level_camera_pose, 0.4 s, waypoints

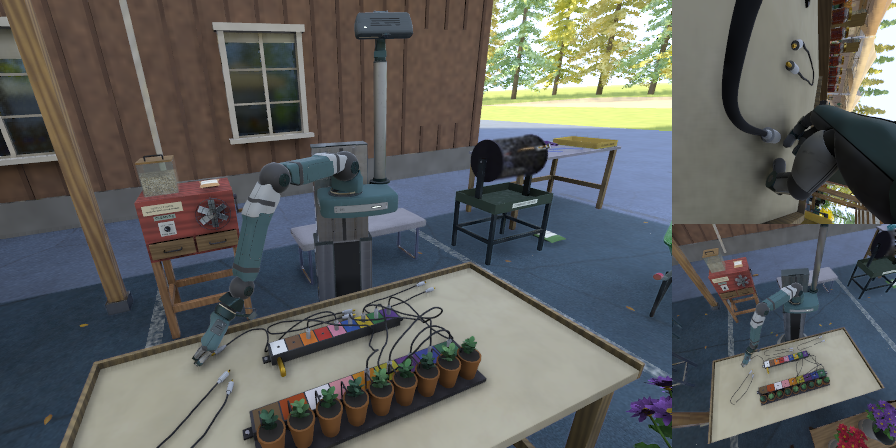R -444 709 766, -66 75 0, 1 1 -100, 11, tips 18 28 107, 17 65 108, 6 43 74. Base. Camera 712, -2 37 93, 100 5 0
R389677441434575500501501400011t500500500i500500500m500500500 B500500500

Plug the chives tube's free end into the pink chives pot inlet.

R389677441434575500501501400010t500501500m500501501
